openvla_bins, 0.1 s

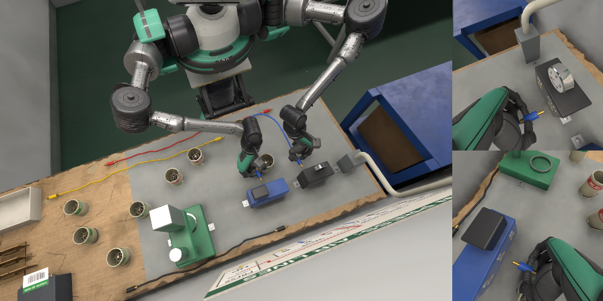R 124 83 790, 64 42 64, -75 49 44, 0, tips 18 36 106, 19 57 108, 7 45 63, -10 43 55, -22 42 51. L 262 38 798, -19 75 64, -89 14 -43, 0, tips 18 -35 106, 19 -57 107, 6 -45 63, -10 -43 56, -22 -41 51. Base. Camera 1609, -8 -39 -92

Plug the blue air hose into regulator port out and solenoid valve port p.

128 131 127 130 127 126 0 128 128 128 128 128 128 128 128 128 128 128 128 128 128 128 130 130 128 133 127 126 0 128 128 128 128 128 128 128 128 128 128 128 128 128 128 128 128 128 128
